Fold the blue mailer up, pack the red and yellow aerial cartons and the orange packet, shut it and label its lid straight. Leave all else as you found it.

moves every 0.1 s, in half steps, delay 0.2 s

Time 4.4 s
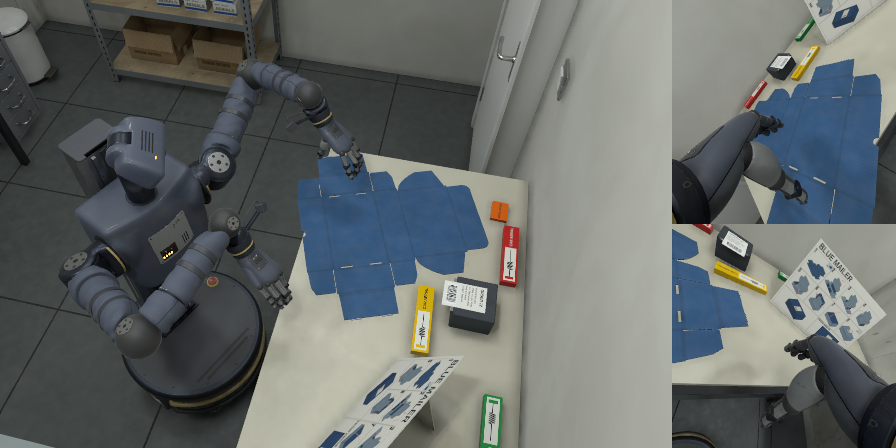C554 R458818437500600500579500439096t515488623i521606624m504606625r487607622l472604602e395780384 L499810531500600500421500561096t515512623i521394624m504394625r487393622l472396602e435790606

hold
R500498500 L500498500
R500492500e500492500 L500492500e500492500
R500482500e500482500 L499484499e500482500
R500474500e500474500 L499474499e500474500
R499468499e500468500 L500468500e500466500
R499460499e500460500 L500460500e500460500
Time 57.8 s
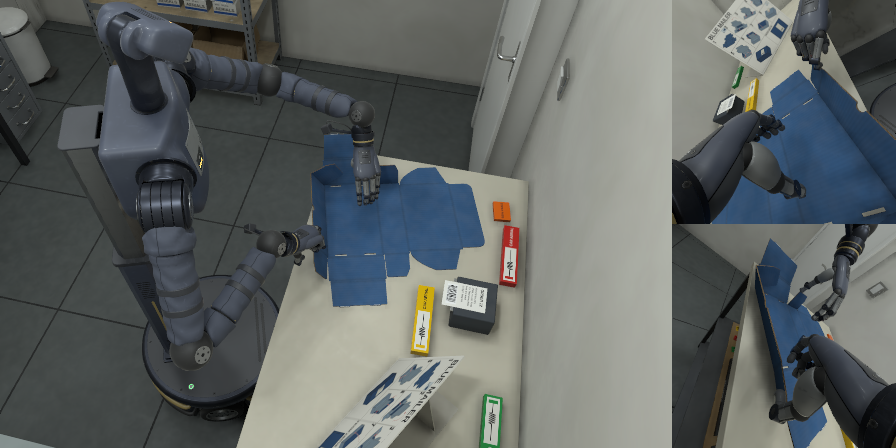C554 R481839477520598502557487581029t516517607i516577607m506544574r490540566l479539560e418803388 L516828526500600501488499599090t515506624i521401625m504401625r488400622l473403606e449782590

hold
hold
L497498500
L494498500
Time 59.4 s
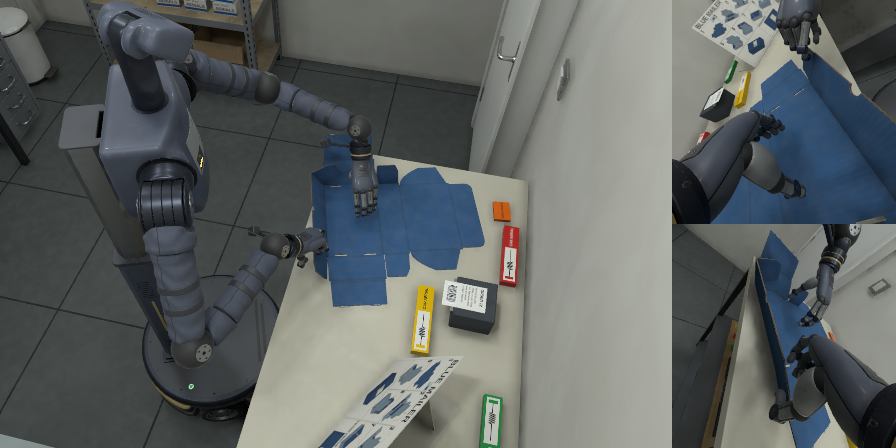C554 R483843477521598501558487580029t516517607i516577607m506544574r490540566l479539560e418803389 L515842526500600500487500599090t515506624i521401625m504401625r488400622l473403606e446788586

R511518500500498500500 L500542500
R510508502497486500500 L497532503
R510502502493472498500
R514498503492466500500 Lt500498501m499496502
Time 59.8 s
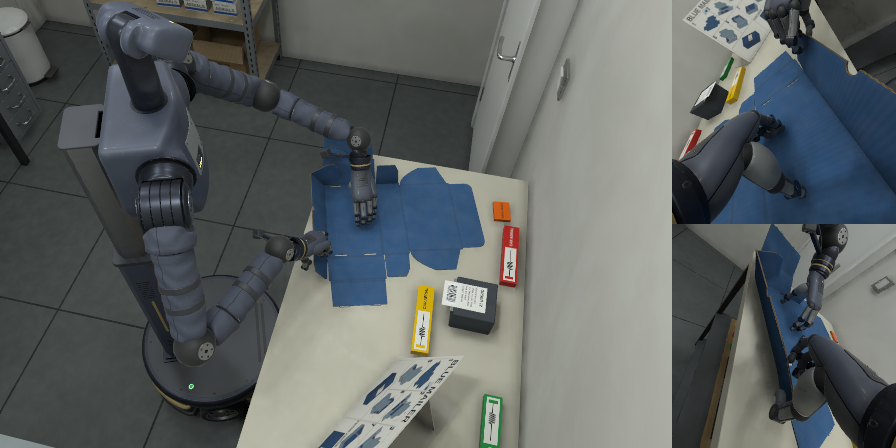C554 R486847477521598501557487581029t516517607i516577607m506544574r490540566l479539560e420804390 L516853525501600499487502599090t515507624i521401625m505403624r488400622l473403606e446791582

R513498502493466501500 Lt500497501i500499500
R513496502493466501500 L497532506i500499500m498495502
R511496500493466501500 Lt500496501m498494503
R514496500493466501500
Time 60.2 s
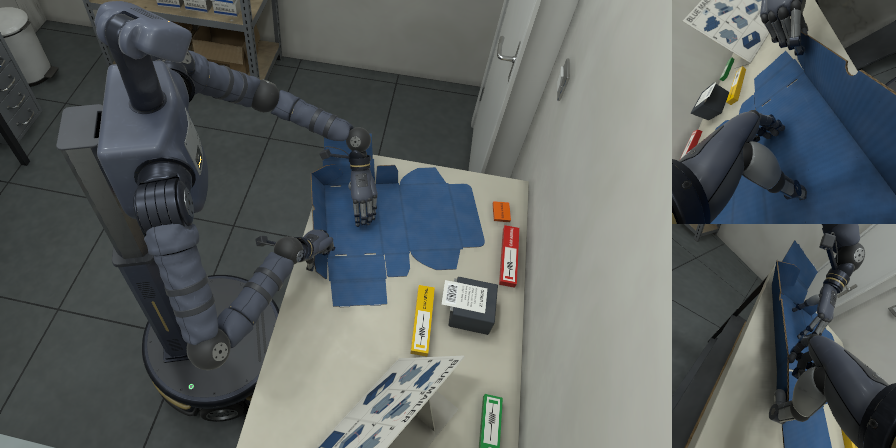C554 R487847478522598501537491592029t516517607i516577607m506544574r490540566l479539560e430799386 L516853525502600499487502599090t515508624i521401625m505404624r488400622l473403606e446791582

R514498500493464501500 Lm498493503
R514500500493464501500 Lt500496501m497493502
R514500500493466501500 Lt500496501m497492502
R516500502493468501500 Lt500496501m497492501
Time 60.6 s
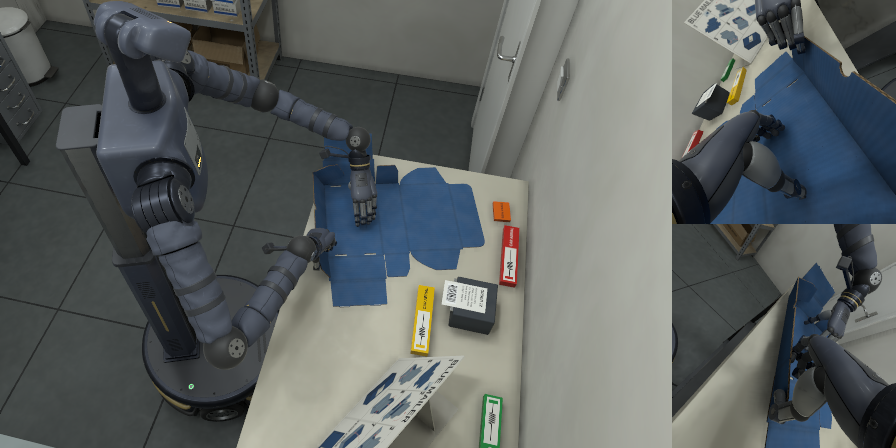C554 R489846478522598501512497599029t516517607i516577607m506544574r490540566l479539560e441792384 L516853525502600498487502599090t515507624i521400625m505403625r488400622l473403606e446791582

R517498506494472503500 Lm497491501
R525494515497480506500 Lt500496501
R532492524498490507500 Lm497490501
R538490536500506511500 Lt500495500l500498499
